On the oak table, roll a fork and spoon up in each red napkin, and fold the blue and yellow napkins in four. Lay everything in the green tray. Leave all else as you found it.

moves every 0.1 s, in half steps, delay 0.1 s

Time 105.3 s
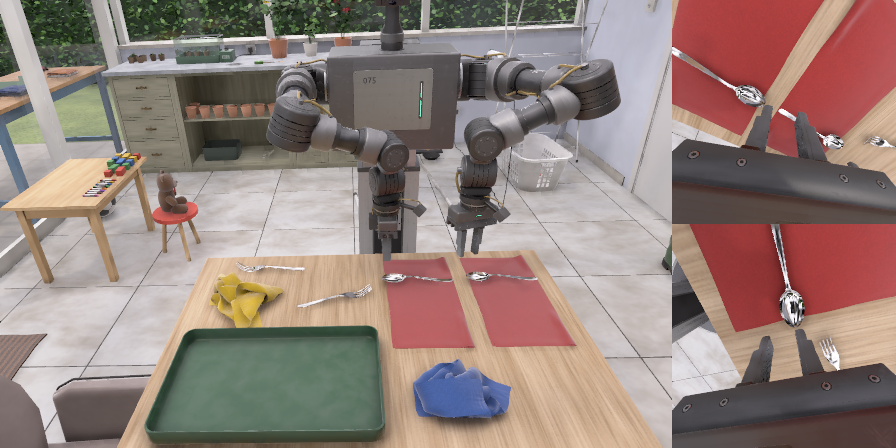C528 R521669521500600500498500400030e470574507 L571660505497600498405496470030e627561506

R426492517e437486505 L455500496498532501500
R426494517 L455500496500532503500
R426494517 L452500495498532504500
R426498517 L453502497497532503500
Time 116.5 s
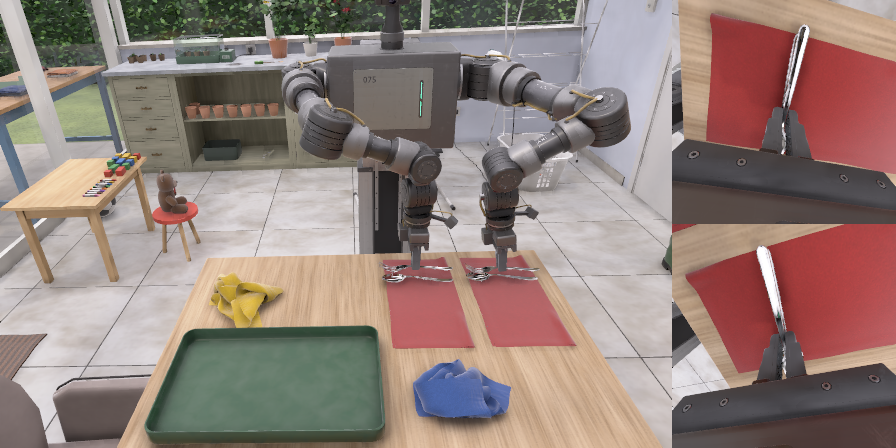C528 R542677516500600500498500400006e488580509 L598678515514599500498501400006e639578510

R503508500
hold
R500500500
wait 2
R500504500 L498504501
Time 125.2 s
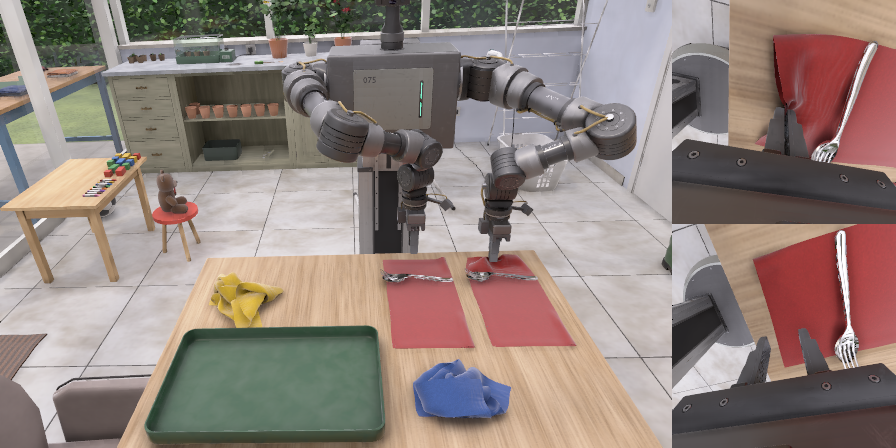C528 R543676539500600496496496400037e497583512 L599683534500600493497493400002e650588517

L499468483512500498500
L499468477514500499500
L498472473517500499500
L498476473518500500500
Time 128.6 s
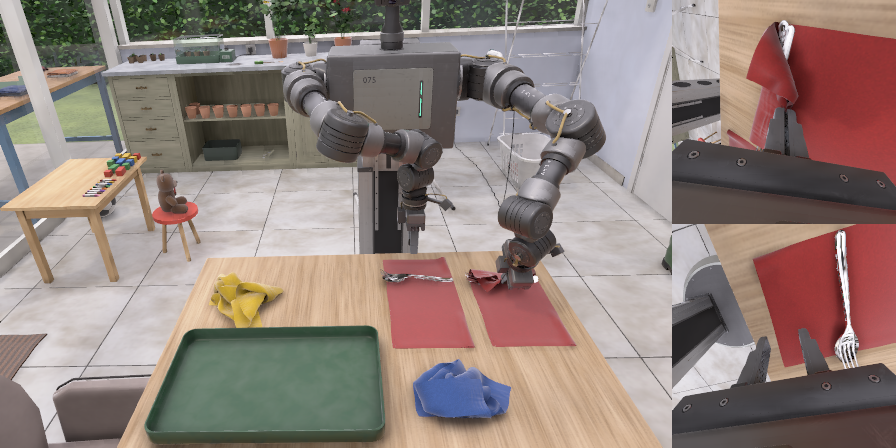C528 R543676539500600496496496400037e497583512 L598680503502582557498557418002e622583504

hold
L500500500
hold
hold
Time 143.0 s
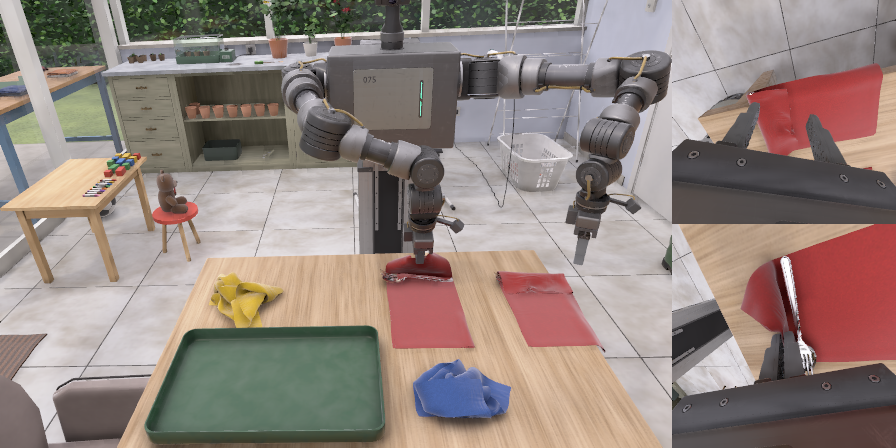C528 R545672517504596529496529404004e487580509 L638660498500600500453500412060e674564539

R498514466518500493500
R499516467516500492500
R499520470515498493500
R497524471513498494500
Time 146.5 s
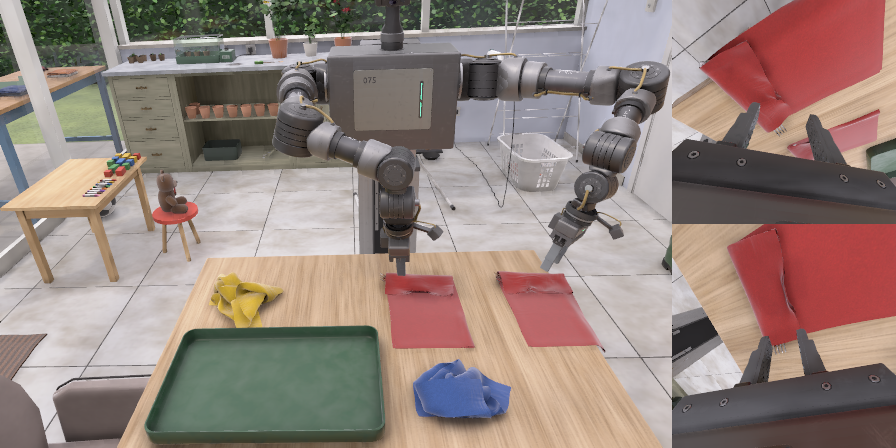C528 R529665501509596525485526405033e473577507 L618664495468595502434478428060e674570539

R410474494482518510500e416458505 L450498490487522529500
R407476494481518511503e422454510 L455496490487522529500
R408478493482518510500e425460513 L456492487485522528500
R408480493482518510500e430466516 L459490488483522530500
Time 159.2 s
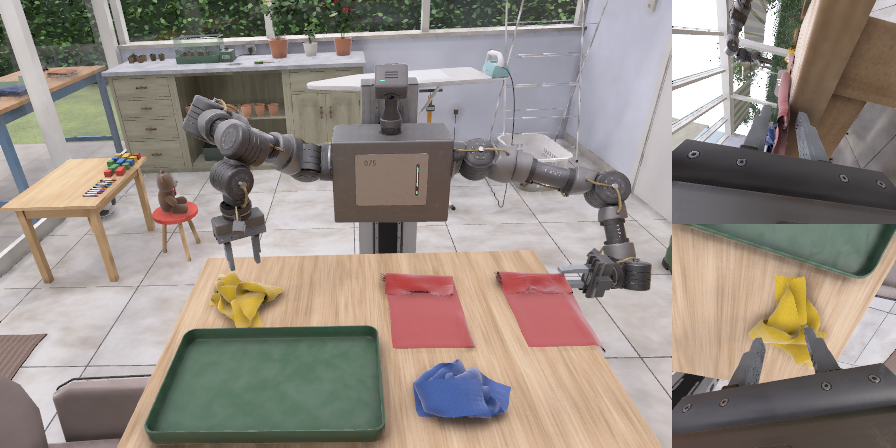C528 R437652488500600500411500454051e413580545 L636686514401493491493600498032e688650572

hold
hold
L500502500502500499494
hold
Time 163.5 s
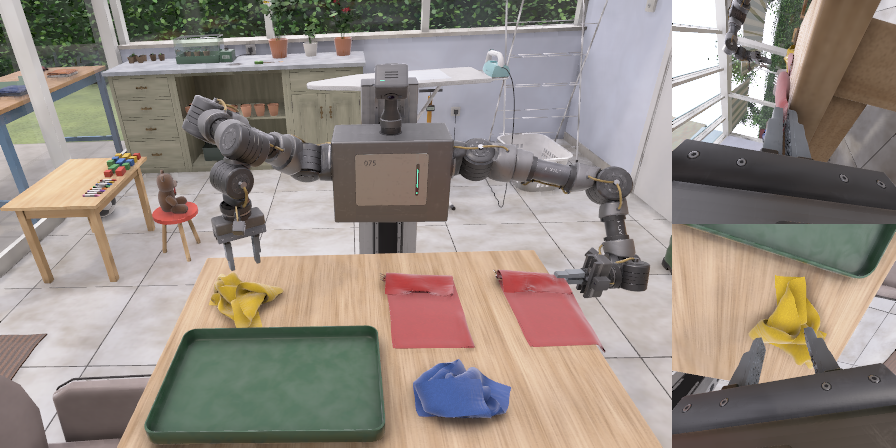C528 R437652488500600500411500454051e413580545 L635686514401493491493600502005e689648572

L499496496535504505500
L498496494538504505500
L498496494539504504500
L498494494539504504500
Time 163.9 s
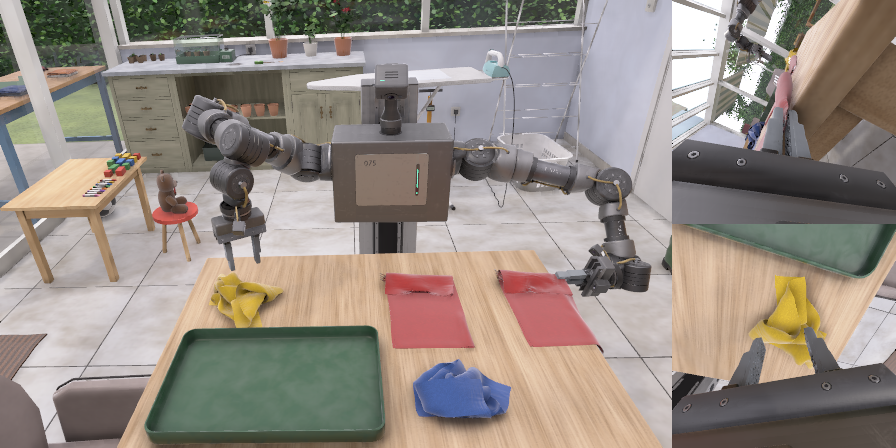C528 R437652488500600500411500454051e413580545 L635686513401493492491596525005e689649572

L499494496539504504500
L499496496539502504500
L498496494539502504500
L498496494539504504500
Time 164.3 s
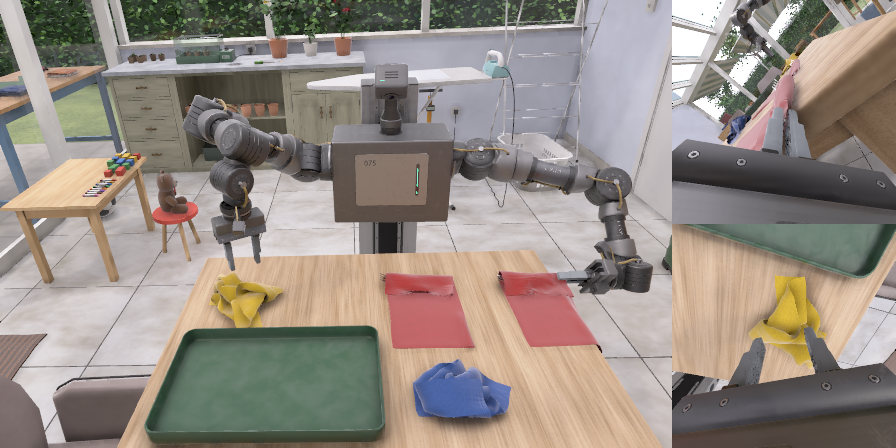C528 R437652488500600500411500454051e413580545 L634685512401493492489584554005e689649573

L499496496539504504500
L501498494539504504500
L498496494539504504500
L498498494541504502500
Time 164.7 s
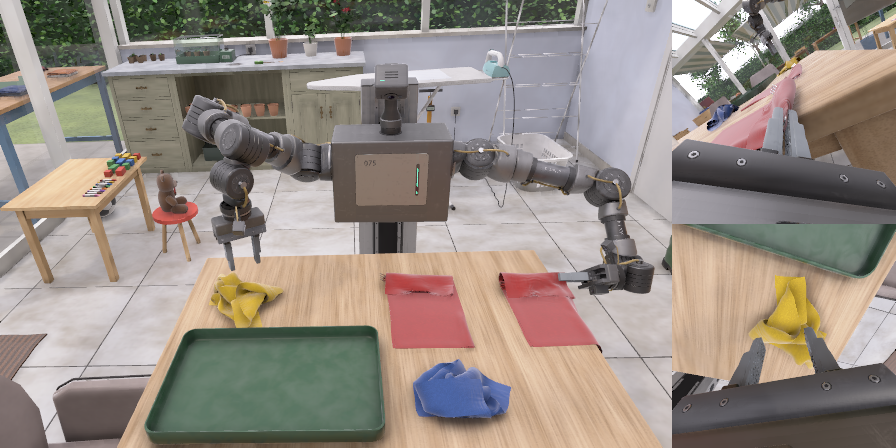C528 R437652488500600500411500454051e413580545 L634684511401492493489566574005e688651573

R500500500 L498498494541504502500
L501498494541504502500
L499498493540504501500
L499498493540504501500
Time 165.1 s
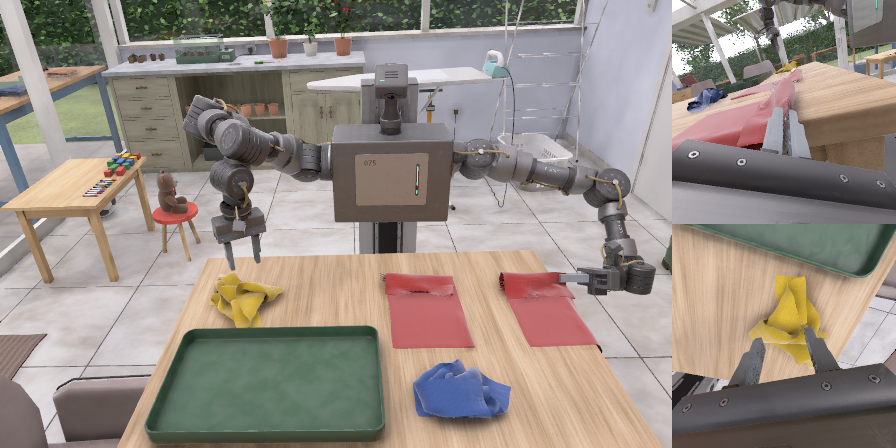C528 R437652488500600500411500454051e413580545 L634684510401492493490546588005e688651573

L499500493540504501500
L501500494540504501500
L501500494540504501500
L501500494540504501500
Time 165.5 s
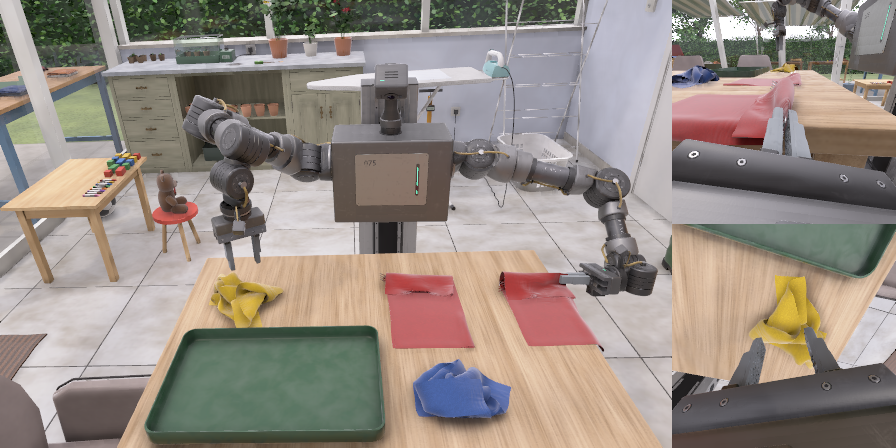C528 R437652488500600500411500454051e413580545 L634683509401492494492520598005e689651574

L501500494540504501500
L501502494540504501500
L501502494541504500500
L499502493540504498500
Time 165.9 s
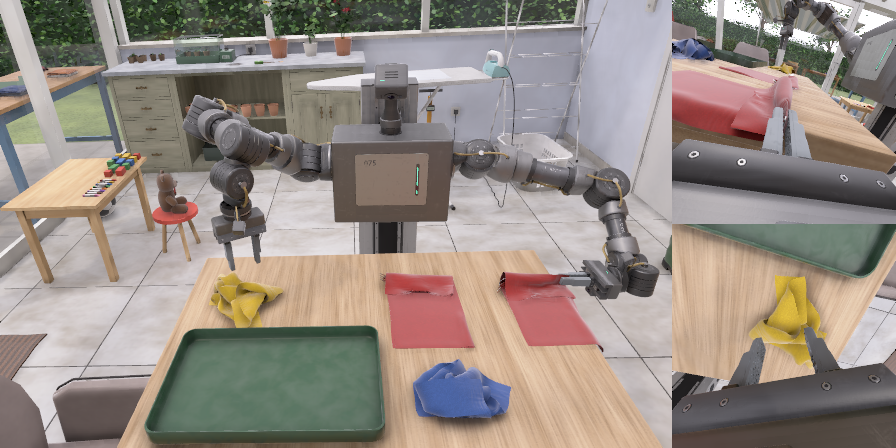C528 R437652488500600500411500454051e413580545 L634683508401492494495493600005e689651574

L501502494540504498500
L502502493538504499500
L502502493540504498500
L501500492540504498500
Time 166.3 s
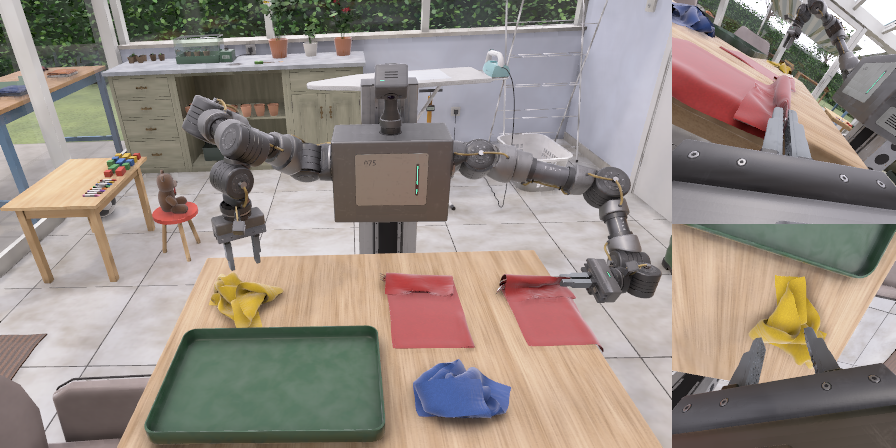C528 R437652488500600500411500454051e413580545 L634683506400493495498466594005e689651574

L501500494540504498500
L501500494540502498500
L501502494540502498500
L502502493540502498500
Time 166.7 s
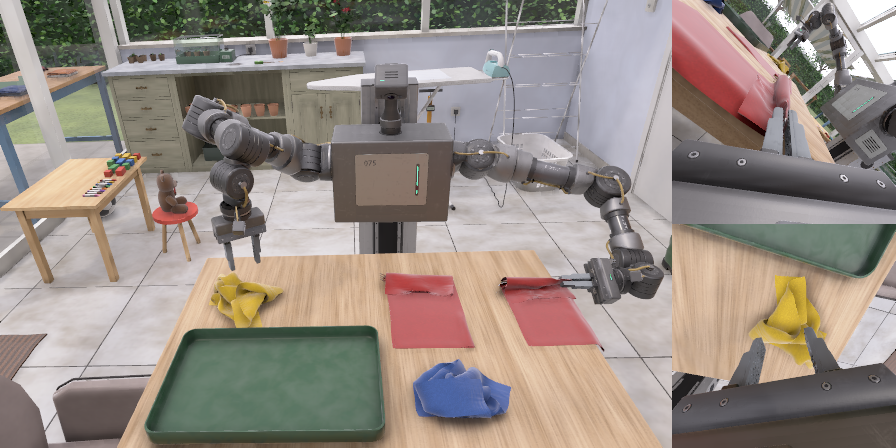C528 R437652488500600500411500454051e413580545 L634683505400494496500442581005e689650574

L502502493540502498500
L501502494540502498500
L501502494540502498500
L501502494534502498500
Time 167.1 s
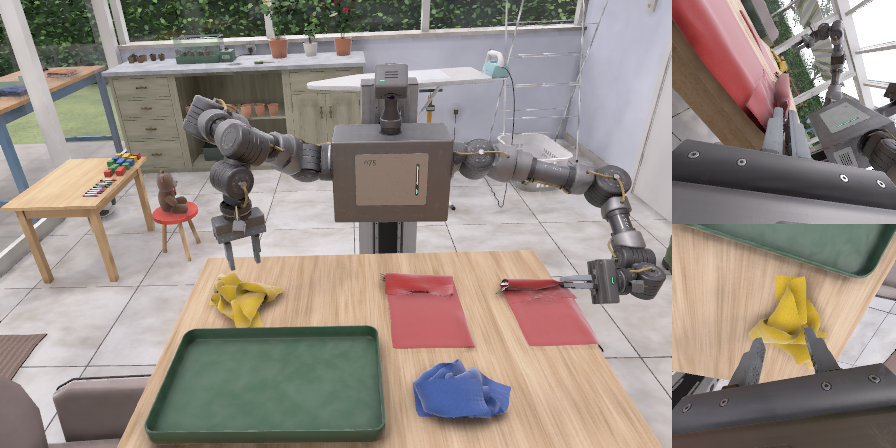C528 R437652488500600500411500454051e413580545 L634683504400495496501422563005e689649573

L501502494524502498500
L500502497513500497500
hold
hold
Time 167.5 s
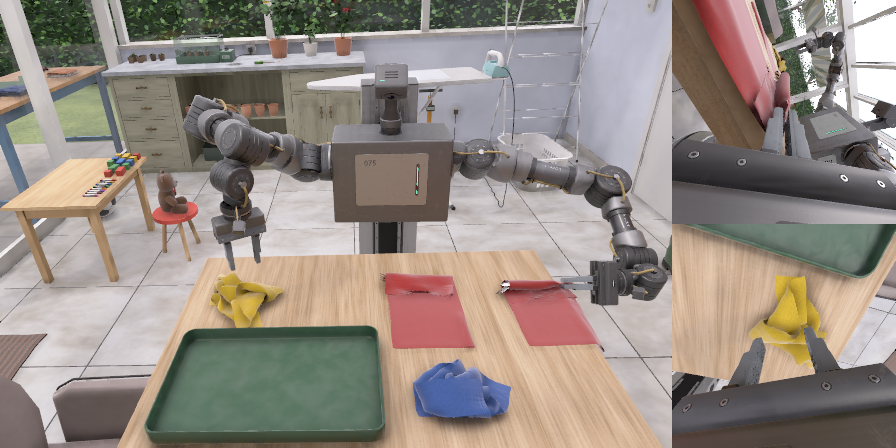C528 R437652488500600500411500454051e413580545 L634683503400496497502414550005e689650573

hold
L502502499506500498500
L502500496516500497500
L501500494527502498500
L501500494536502499500
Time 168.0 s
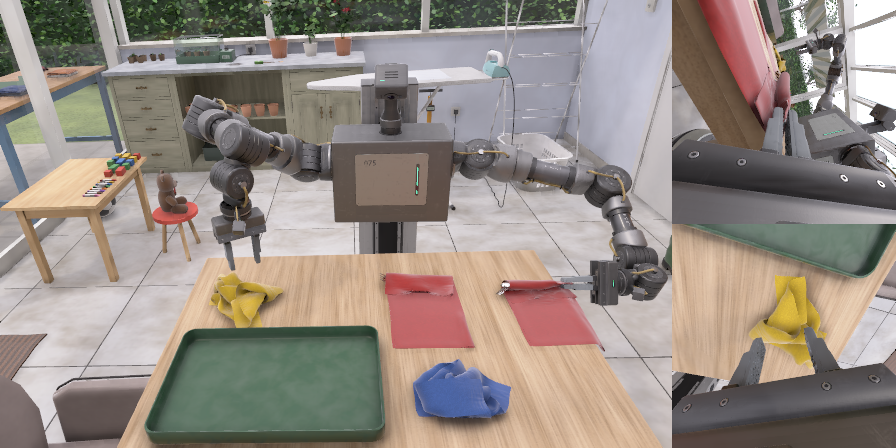C528 R437652488500600500411500454051e413580545 L634683503400496497502411546005e689649573

L501500494540502498500
L501500494540502498500
L501500494540502498500
L501502494541502500500
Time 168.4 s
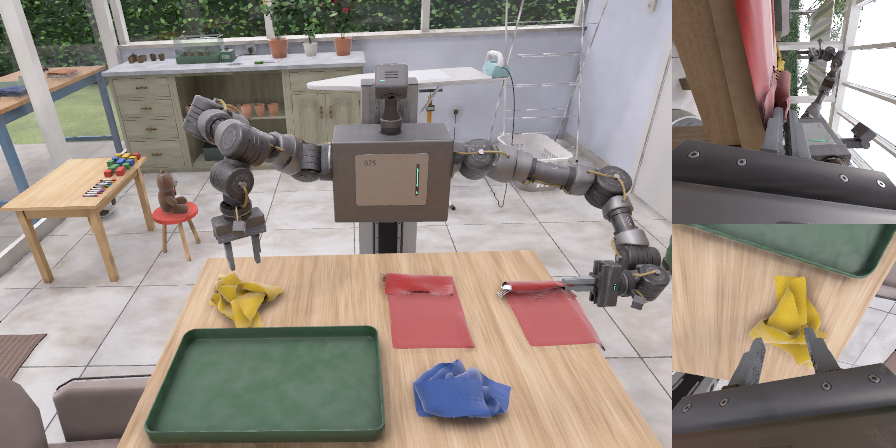C528 R437652488500600500411500454051e413580545 L634683502400496497503402522005e688649572

L501500494541502500500
L502500496541502500500
L502498496540502498500
L500500497540504498500
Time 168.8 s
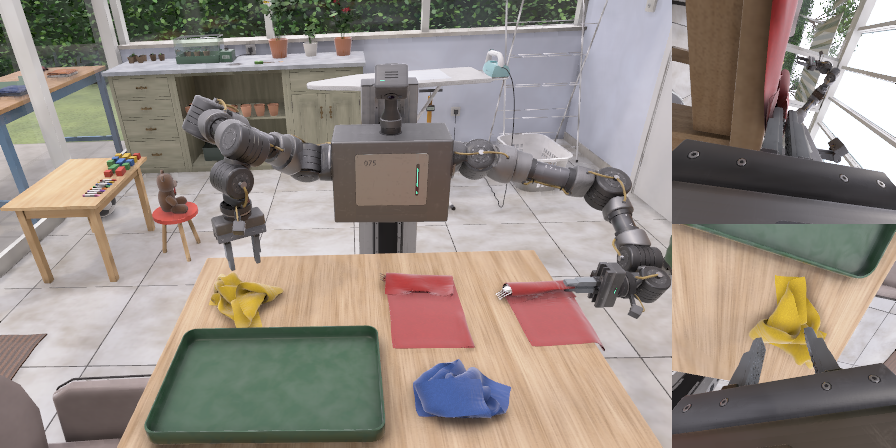C528 R437652488500600500411500454051e413580545 L634683501400495497505400494006e688650571

L499500496540504498500
L499500496541504500500
L499500496543502498500
L500502497541502497500
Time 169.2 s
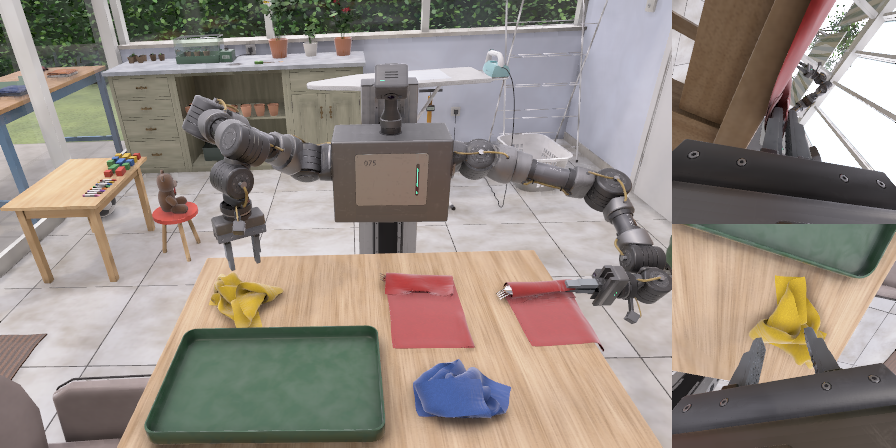C528 R437652488500600500411500454051e413580545 L634683499400495498506406467006e688651570

L499498496540502498500
L499498496540504501500
L499500496541504500500
L499500496541504500500
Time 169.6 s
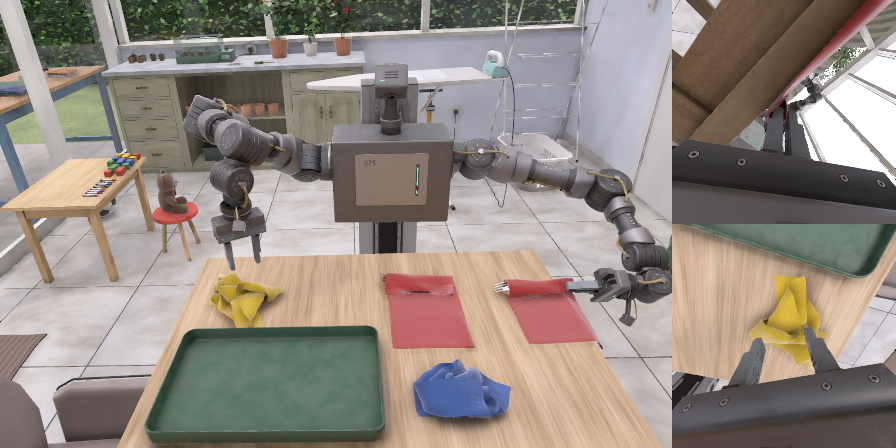C528 R437652488500600500411500454051e413580545 L634683499400495498505419441005e687651569

L499500496541502500500
L499500496540502501500
L499500496540502501500
L499500496541504500500
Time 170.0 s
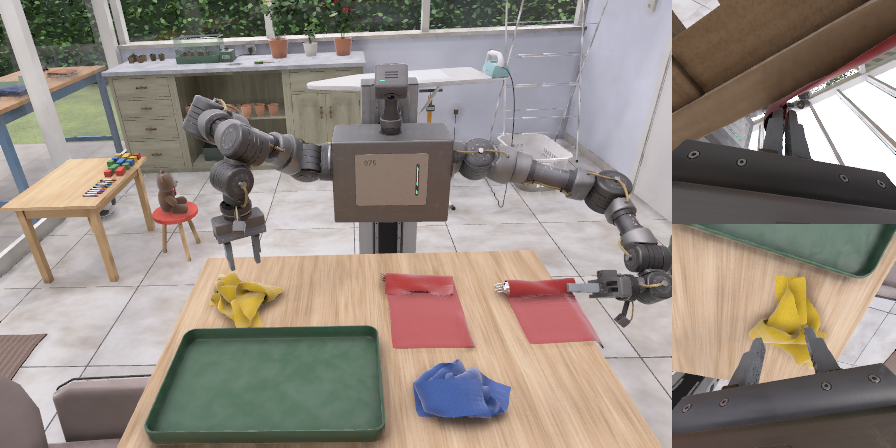C528 R437652488500600500411500454051e413580545 L634683498400495498504439421005e687651567

L499500496541504500500
L499498496541504500500
L499500496541504500500
L499500496541504500500
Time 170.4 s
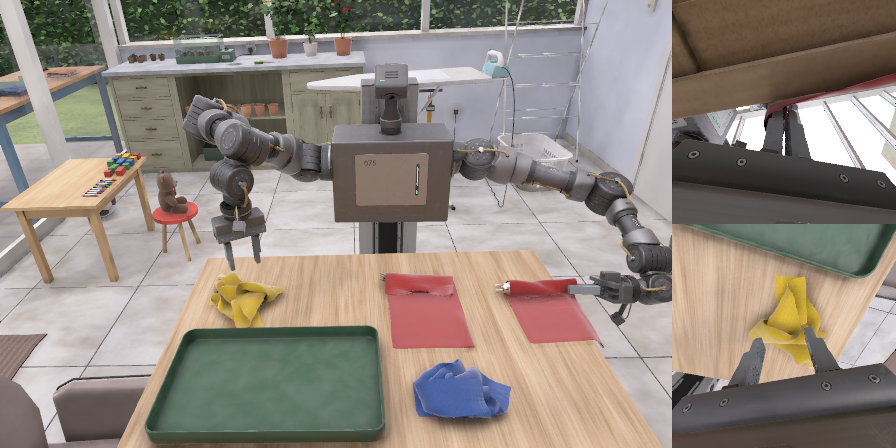C528 R437652488500600500411500454051e413580545 L634683497400494499503463407005e686651565

L499500496541504500500
L499500498540502498500
L497498497540502498500
L499498496541504500500
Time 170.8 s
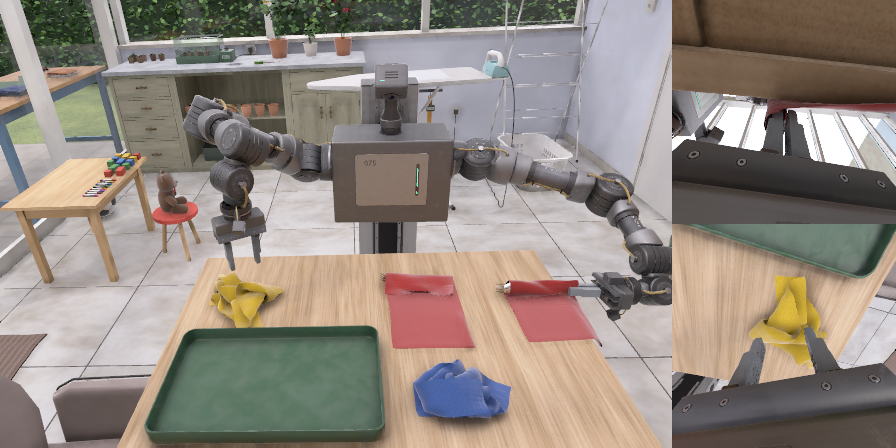C528 R437652488500600500411500454051e413580545 L634683496400494500501491400005e685651563

L499498496541504500500
L499500496540504498500
L499500496540502498500
L499500496540502498500
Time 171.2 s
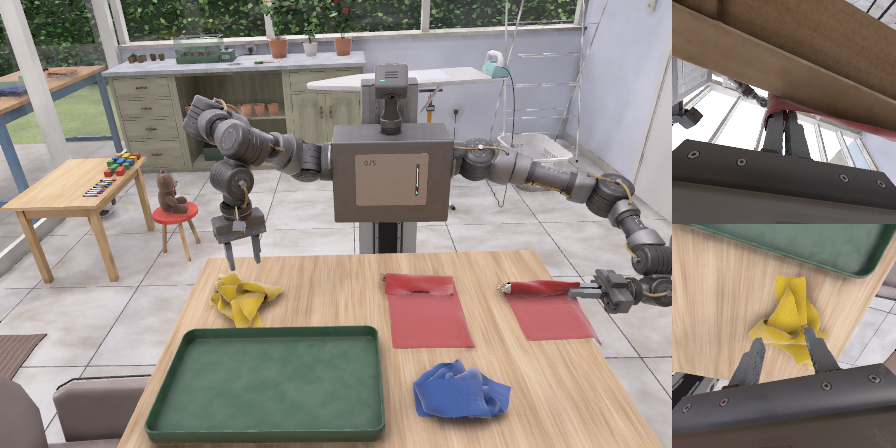C528 R437652488500600500411500454051e413580545 L634683495400495500499519402005e684650560

L500500497541502500500
L499500496541504500500
L499500496540504498500
L499498496540504498500
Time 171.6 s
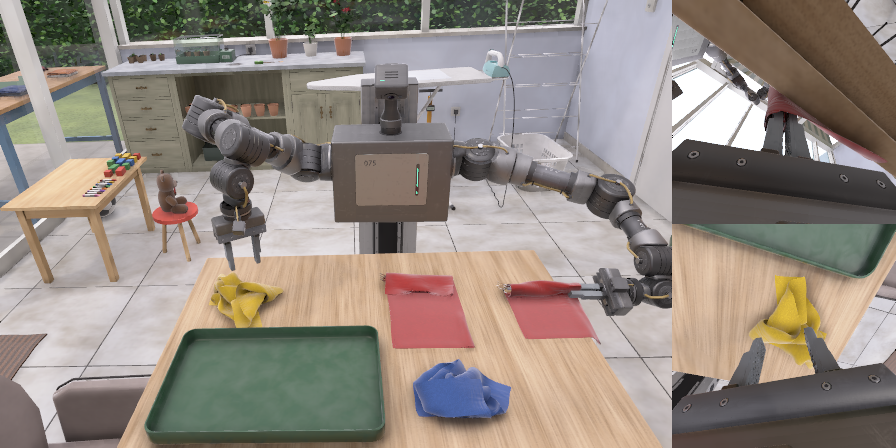C528 R437652488500600500411500454051e413580545 L634683494400495500498545411005e683650558

L500498497540502498500
L499498496540502498500
L499500496541502497500
L499498496541502497500
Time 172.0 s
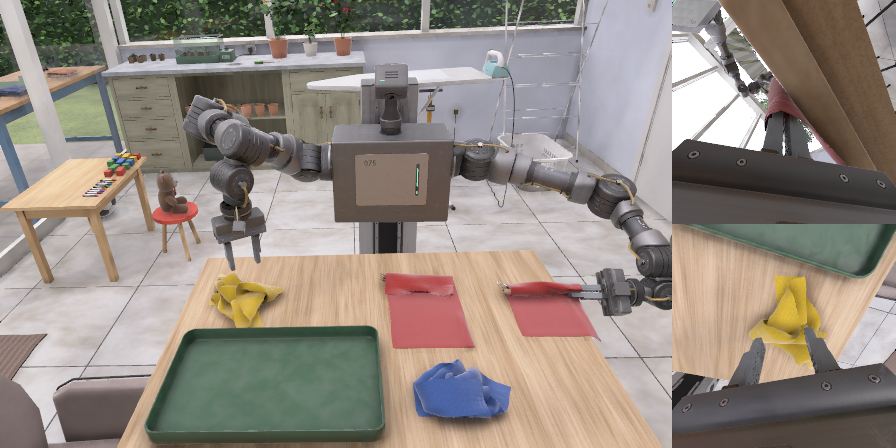C528 R437652488500600500411500454051e413580545 L634683493400496501497568427005e682648555

L499500496541502500500
L499498496541502500500
L499500496540502498500
L499498496540502498500
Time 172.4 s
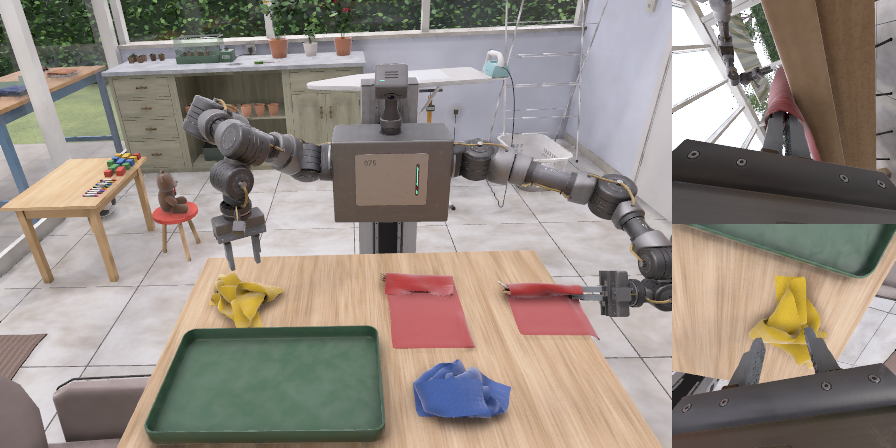C528 R437652488500600500411500454051e413580545 L634683492400497501497586449005e681647551

L497498497540502498500
L499498496541502500500
L499498496541502500500
L499500496540502498500
